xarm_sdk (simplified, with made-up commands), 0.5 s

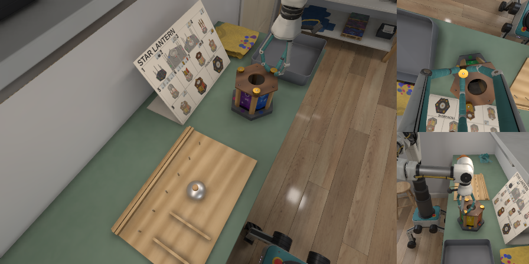R 414 -560 153, 0 0 -100, 29 96 0, 19, tips 0 -14 199, 14 8 200, -16 8 200. Base. Camera 312 67 706, 33 -41 -85, -86 -51 -8
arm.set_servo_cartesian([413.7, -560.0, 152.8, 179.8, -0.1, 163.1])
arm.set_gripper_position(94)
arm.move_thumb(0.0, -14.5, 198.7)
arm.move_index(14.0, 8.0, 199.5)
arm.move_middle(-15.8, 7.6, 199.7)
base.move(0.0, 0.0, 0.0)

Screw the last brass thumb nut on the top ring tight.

arm.set_servo_cartesian([413.5, -559.7, 153.2, 179.9, -0.3, 104.2])
arm.set_gripper_position(23)
arm.move_thumb(0.0, -5.7, 195.4)
arm.move_index(-3.6, 4.4, 193.6)
arm.move_middle(0.7, 0.1, 193.7)
base.move(0.0, 0.1, 0.0)
